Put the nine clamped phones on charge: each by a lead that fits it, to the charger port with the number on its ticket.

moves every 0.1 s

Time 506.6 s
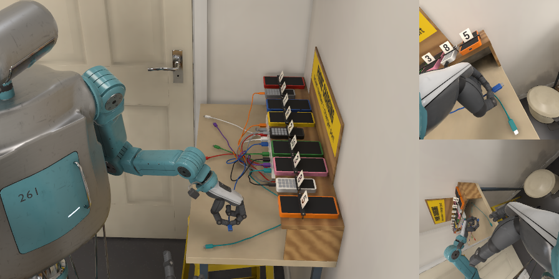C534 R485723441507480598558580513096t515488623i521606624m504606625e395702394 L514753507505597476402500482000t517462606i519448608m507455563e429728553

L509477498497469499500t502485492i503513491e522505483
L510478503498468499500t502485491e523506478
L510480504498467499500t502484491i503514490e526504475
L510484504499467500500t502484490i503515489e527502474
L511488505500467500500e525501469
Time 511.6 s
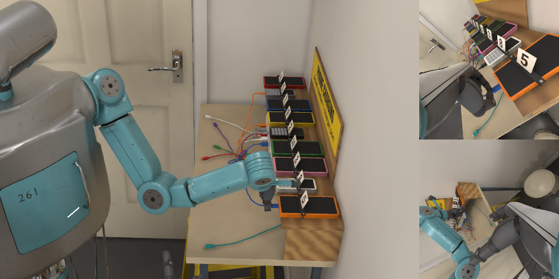C534 R485723441507479598558580513096t515488623i521606624m504606625e395702394 L539739511513599491499491400000t516462607i519448609m507455563e466718500

hold
hold
Lt503490494i502510493
Lt502495496i501504495m500501503
Lt502502499i500495498m499501504
Lt501507501i498490499m499501508
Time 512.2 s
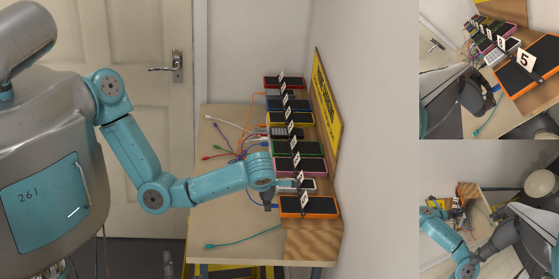C534 R485723441507479598558580513096t515488623i521606624m504606625e395702394 L539740511512599491499491400000t517462606i519446607m506456566e466718500

Lt502508502i499490500m499501508
Lt501508502i499492501
Lt502505500i500498500m500501503
Lt500500499m500500502
L497498500500500499500
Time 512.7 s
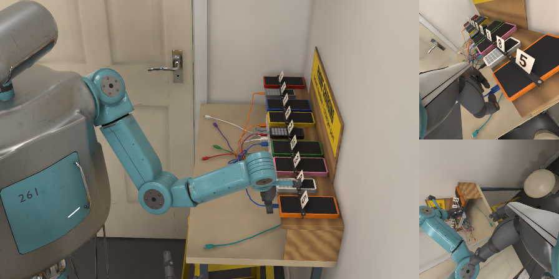C534 R485723441507479598558580513096t515488623i521606624m504606625e395702394 L540739511513599491499491400008t518470607i518437608m506457573e467718500

L490491501501502495500i500501500m500499501
L482486501502504492500e480513507
L473484502503506490500e473520519
L469487503504508490500e470521524
L473490503504508492500e473517521
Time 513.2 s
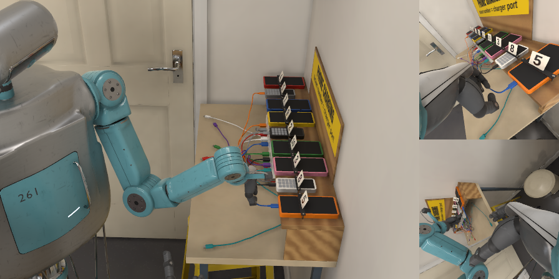C534 R485723441507479598558580513096t515488623i521606624m504606625e395702394 L528732512527596494488497401007t518469606i518438608m506457574e455725506

L481493501503506495500
L490497500502503498500
hold
L500500501500500500500
hold
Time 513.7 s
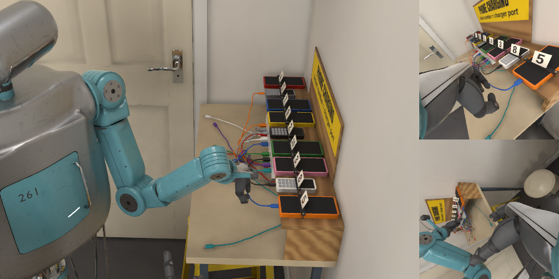C534 R485723441507479598558580513096t515488623i521606624m504606625e395702394 L525731512530595495484500401007t518469606i518438608m506457574e450728509

hold
L499502500500505500500
L497505499500512500500
L495508499501521501500
L493510500501528501500
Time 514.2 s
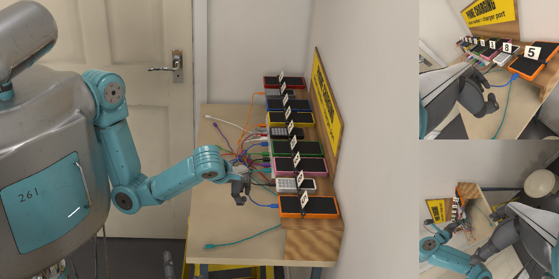C534 R485723441507479598558580513096t515488623i521606624m504606625e395702394 L523733512528595489462501407007t518469606i518438608m506457574e446730514

R500500500 L492511500501532501500e478508536
L491511500501533501500e479506541
L492511500501534501500e484502552
L492512499501535500500e492495567
L492512499501535501500e495490567
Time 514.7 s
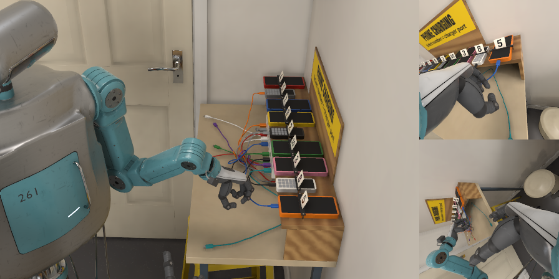C534 R485723441507479598558580513096t515488623i521606624m504606625e395702394 L518740511516596478415502447007t518469606i518438608m506457574e437732539

L491512498501535502500e493487555
L492512498501534501500e493485546
L492512498501534501500
L493513499500535501500
L496512499500535500500
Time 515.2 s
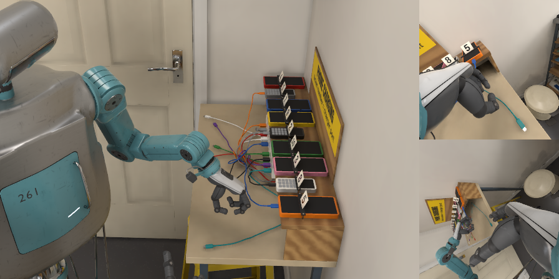C534 R485723441507480598558580513096t515488623i521606624m504606625e395702394 L513746510498597476400500508007t518469606i518438608m506457574e434723564

L497512499501534499500
L498512498501534499500
L499512498501535499500
L500513498501535499500
L500513498501534499500
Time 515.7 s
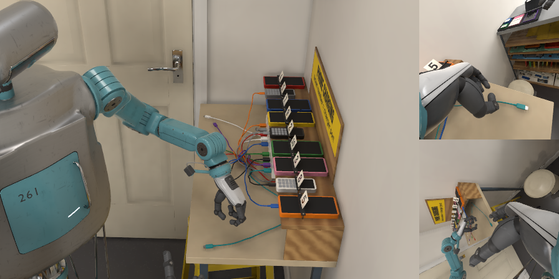C534 R485723441507480598558580513096t515488623i521606624m504606625e395702394 L512753509487598484425501566007t518469606i518438608m506457574e445710580

L499512497500534499500e531481506
L498511497500535499500e530486499
L498512497501535499500e530490494
L498511498501532499500
L498510498501529499500
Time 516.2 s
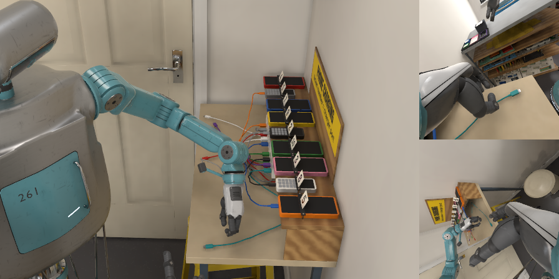C534 R485723441507479598558580513096t515488623i521606624m504606625e395702394 L510759508482598495477501597007t518469606i518438608m506457574e461703579

L499508498501524499500
L499505498500517499500
L499503499500510499500
hold
hold
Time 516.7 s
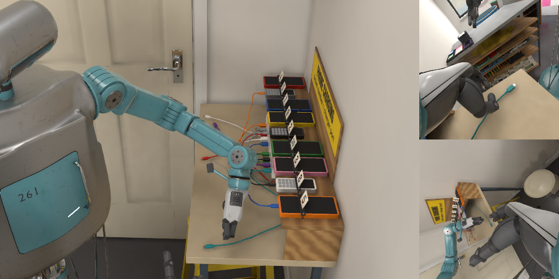C534 R485723441507480598558580513096t515488623i521606624m504606625e395702394 L510761507483599500499500600007t518469606i518438608m506457574e467703575

hold
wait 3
L494507499500497500500
L488515498500493500500
L485522498500491500500
L485524498500491500500
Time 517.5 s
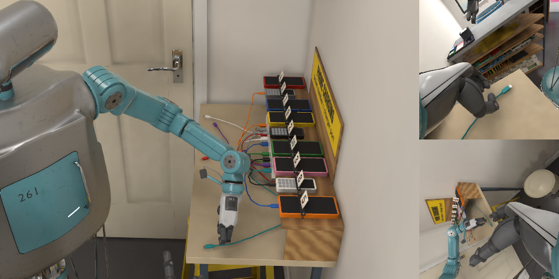C534 R485723441507479598558580513096t515488623i521606624m504606625e395702394 L506767506483599498491500600007t518469606i518438608m506457574e462705576

L489524499500494500500
L495521500500497500500
L499512500
hold
L500501500
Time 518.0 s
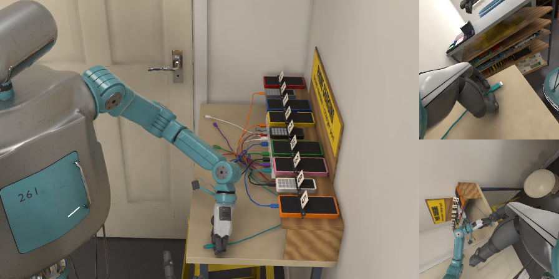C534 R485723441507480598558580513096t515488623i521606624m504606625e395702394 L503775506483598497485500599006t518468606i518438608m506457574e458708575

Lt500499500
hold
Lt500496500i500505500
Lt500496500
hold
Li501505500
Lt500498500
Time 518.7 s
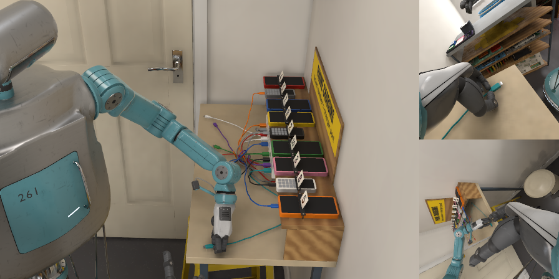C534 R485723441507479598558580513096t515488623i521606624m504606625e395702394 L503775506483599497485500599000t518464606i519444608m506457574e458708575

Li501505500
Lt500500499i500502499
Lt500496498i500505498m500500497
Lt500498499i500503499
Lm500500497
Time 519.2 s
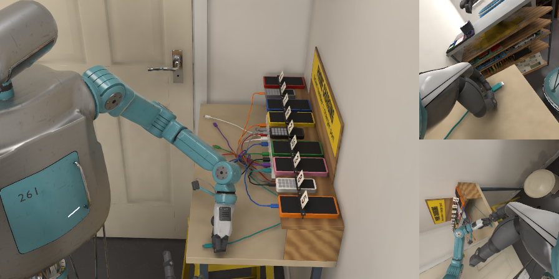C534 R485723441507479598558580513096t515488623i521606624m504606625e395702394 L503775506483598497485500599000t518463605i519447607m506456571e458708575

Lt500498499m500500497
Lt500497499m500500497
Lm500500497
Li500503499m500500497
Lm500500497
L500499500m500499498
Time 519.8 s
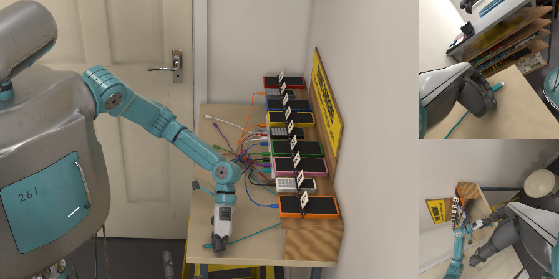C534 R485723441507479598558580513096t515488623i521606624m504606625e395702394 L503775506483598497485500599000t518463606i519448607m506456567e458708575

L500488500
L501474502500498500500t500497499m500500501
L504465512499489501500t501496499i501503498m500500502
L506463524499479501500i501504498
L508467532499472502500t501495498i501505497
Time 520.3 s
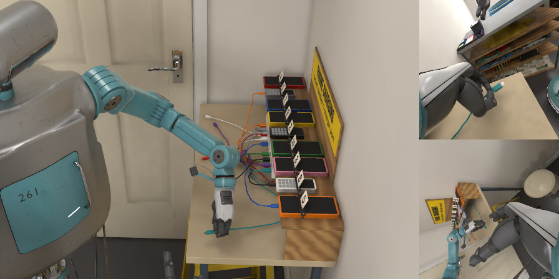C534 R485723441507479598558580513096t515488623i521606624m504606625e395702394 L505761511483598494469501595000t518462606i519448608m506456567e455702583

L509473537499468502500t501494497e462493519
L511476539498466502500i501506497
L511476539499466501500t500493496i501507496
L510476539499466501500t501492496
L510477539499466502500i502508495
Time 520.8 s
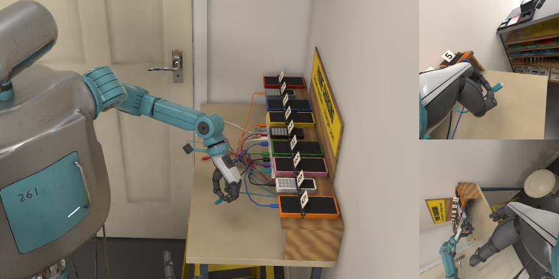C534 R485723441507479598558580513096t515488623i521606624m504606625e395702394 L510747531488598482421501561000t518462606i519448608m506456567e435699590

L510477538499466502500t501491496
L510477538499466501500t501490495i502509494
L509481538499466501500
L509487538499466500500t501489494i500510493m500500499
L509492537499466500500
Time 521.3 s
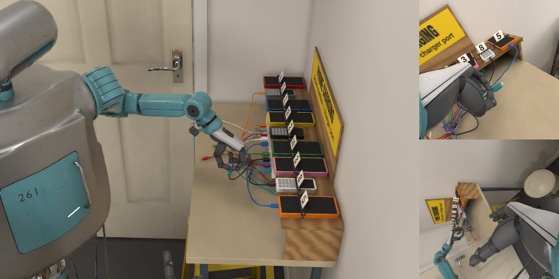C534 R485723441507479598558580513096t515488623i521606624m504606625e395702394 L515737551500597475400500503000t517462606i519447608m506456567e423702588

L509496537498466499500t502488493i502512492
L508497537498466499500
L508497537499466499500
L509497536499466499500t502486492i502513491m500500499
L509498536499466500500
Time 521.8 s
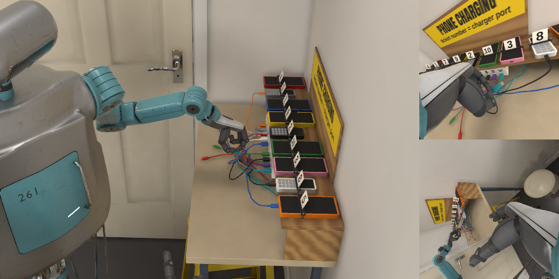C534 R485723441507480598558580513096t515488623i521606624m504606625e395702394 L520734571517596477418501443000t517462606i519447608m506456566e422710580

L509498536499466500500t503485491i503514490m500500498
L510498534499466499500
L512500523500466499500t503484490i503515489
L515504509500466500500e537510486
L518509495500469501500i504516488m500500499
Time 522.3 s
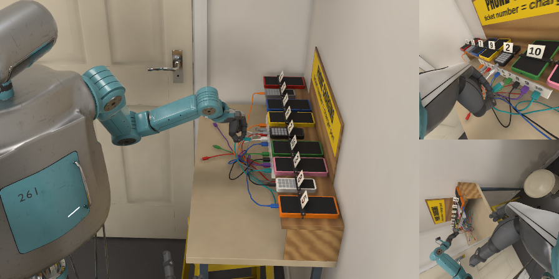C534 R485723441507480598558580513096t515488623i521606624m504606625e395702394 L525734586529595489466500406000t517461607i519447608m506456564e435717574

L520512486500473501500t503483489
L518514486501481500500
L515513490501488500500t504482488i504517487m500499499
L508509495
L503503498500498500500t503485491i503514490
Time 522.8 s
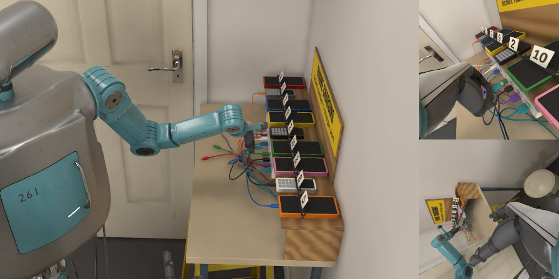C534 R485723441507480598558580513096t515488623i521606624m504606625e395702394 L534740581531595499497500400000t517461607i519447608m506455563e450720565

Lt503488493i503512492m500500499
Lt502491495i502509494
hold
hold
hold
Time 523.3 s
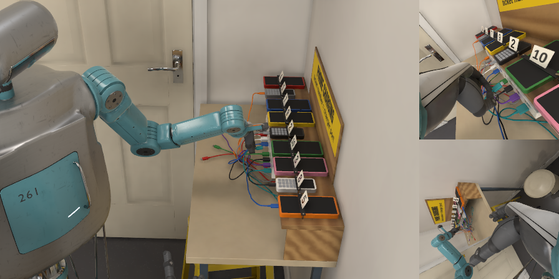C534 R485723441507480598558580513096t515488623i521606624m504606625e395702394 L534740581531595499498500400000t517462607i519447608m506455562e450720565

L503500501497502505500
L506499501493503511500
L508497501492503513500
L508497500492503513500
L508498500494502508500
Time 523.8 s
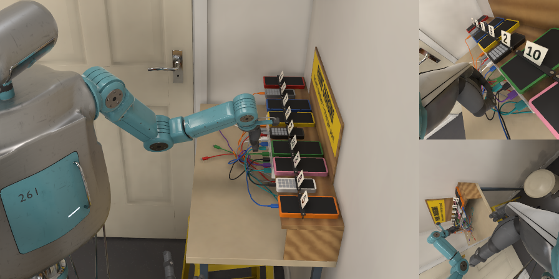C534 R485723441507479598558580513096t515488623i521606624m504606625e395702394 L536740581513598487494487401000t517462607i519448608m506455562e459715566

L507499500
L504500500
L502499500
Le500497503
hold
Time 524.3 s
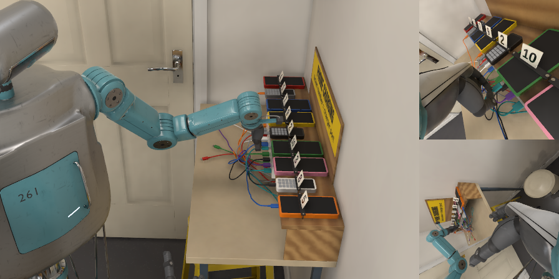C534 R485723441507480598558580513096t515488623i521606624m504606625e395702394 L538740581512598485494486401000t517462607i519448608m506455562e462714566

hold
hold
L501500498
L502500497
L504500498
L506499499
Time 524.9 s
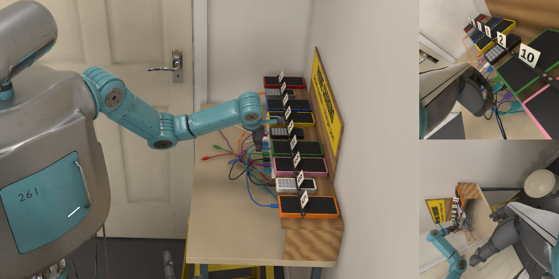C534 R485723441507479598558580513096t515488623i521606624m504606625e395702394 L539740580512598485494486401000t517462607i519448608m506455562e462713566

L505499500i502510494
Lt503488493i503511492
Lt503487492i503513491
Lt503485491i503514490
Lt504483490i504516489
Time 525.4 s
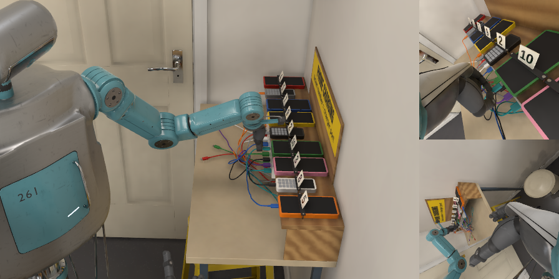C534 R485723441507479598558580513096t515488623i521606624m504606625e395702394 L539740580512598485495486401000t516461607i519448608m506455562e463713566

L504500499t504484490
L506500499500499500500t503485491i503514490
L507499500t503486492i503513491
L508498500501499500500t503487492
L509499499t504488493i503512492
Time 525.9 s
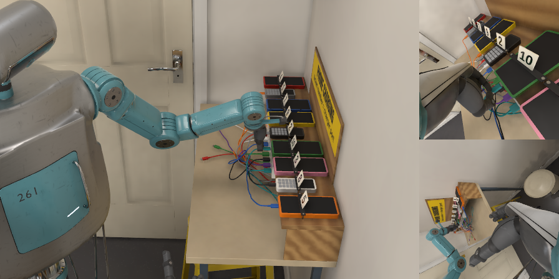C534 R485723441507480598558580513096t515488623i521606624m504606625e395702394 L540739580511598486496486401000t515461607i519447609m506455562e464713566

L510499499500499499500t504488493
L509499499t504489493
hold
L505500499t504489494i502511493
L503500499
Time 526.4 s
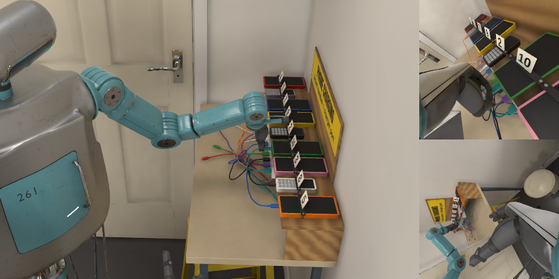C534 R484723441507480598558580513096t515488623i521606624m504606625e395702394 L541739580512598486497486401000t515461607i519447609m506455562e465712565

L502500500
hold
hold
hold
Lt503491494i501510493m500500501
Lt503497497i500503496m500501505
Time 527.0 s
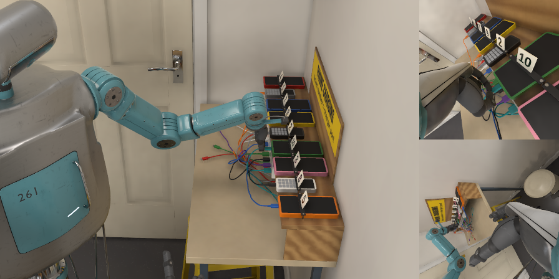C534 R485723441507480598558580513096t515488623i521606624m504606625e395702394 L541739580512598486497486401000t515462607i519447609m506455563e465712565

L503499499t502504499i499494498m500503508
Lt502507501i499490499m500501506
Lt501508502i498490500m500500506
Lt501506501i498492500m500499504
L501500500t500502499i499498500m500500502
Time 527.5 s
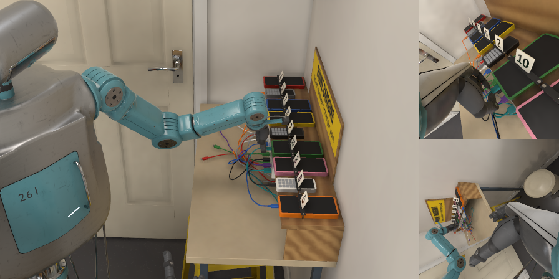C534 R485723441507480598558580513096t515488623i521606624m504606625e395702394 L542739580512598486497486401008t518469607i518436607m506456572e465712565

Lt500500499i500501500m500500502
L496496500501501498500t500499500m500500502
L488490501502502494500t500499500
L479486502503503491500
L470486503506506489500
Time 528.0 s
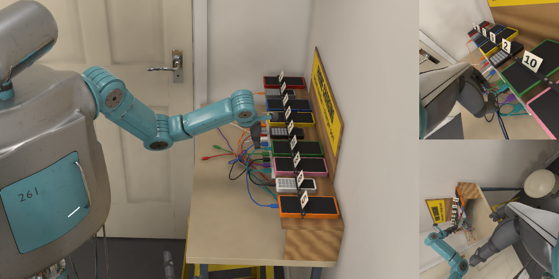C534 R485723441507479598558580513096t515488623i521606624m504606625e395702394 L536735580522597489492491401006t518468606i518438607m506457574e459715567

L469488504507507490500
L474490504506506493500
L484494502504504495500
L493498501
hold
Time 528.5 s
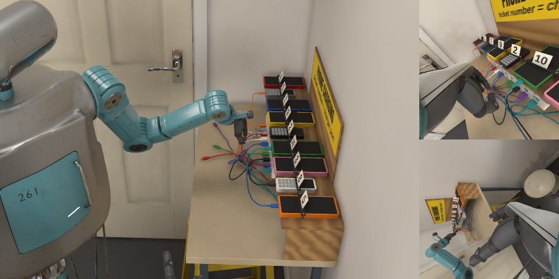C534 R485723441507479598558580513096t515488623i521606624m504606625e395702394 L526731582531595495484500401006t518468606i518438607m506457574e443719569

hold
hold
hold
B495506500
B486516500
B477527500
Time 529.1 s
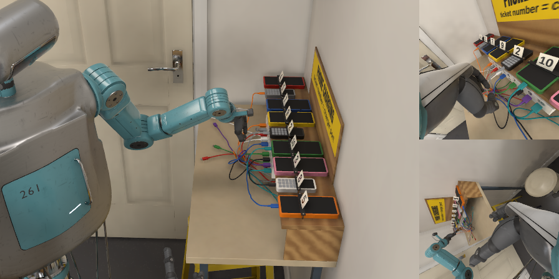C534 R485724446507479598558580513096t515488623i521606624m504606625e395702398 L527731587531595495484500401006t518468606i518438607m506457574e443719573

B469535500
B465541499
L500500500 B463543499
B464541499
B468537500
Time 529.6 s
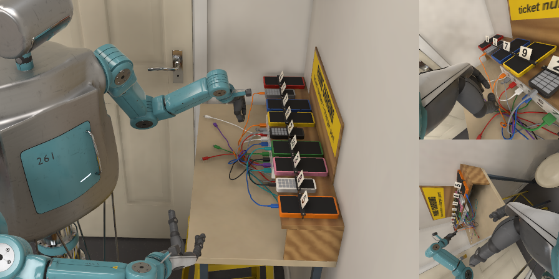C534 R485723477507480598558580513096t515488623i521606624m504606625e395702427 L527731618531595495484500401006t518468606i518438607m506457574e443719602

B475529500
B483519500
B493509500
hold
hold
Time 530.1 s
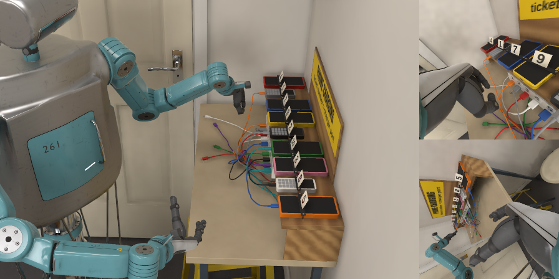C534 R485723486507479598558580513096t515488623i521606624m504606625e395702440 L527731627531595495484500401006t518468606i518438607m506457574e444719615

hold
hold
hold
hold
hold
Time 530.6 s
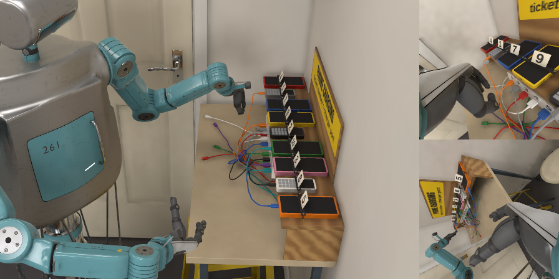C534 R485723486507479598558580513096t515488623i521606624m504606625e395702440 L527731627531595495484500401006t518468606i518438607m506457574e444719614

L498503499500507500500
L496506499501515501500
L493509498501522501500
L492510497501527501500
L491512497501531501500e465489516
